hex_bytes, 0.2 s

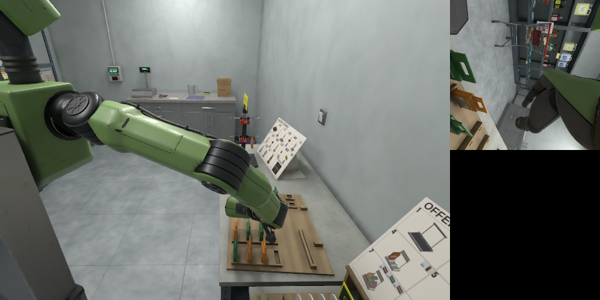R 50 543 677, 5 50 86, -100 1 5, 11, tips 15 28 125, 15 65 125, 6 43 74, -10 40 66. Base. Camera 1579, 0 42 91, 100 -1 0

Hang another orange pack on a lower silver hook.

8C47F187E800800800E25800800800800800800800800800800800800800800800
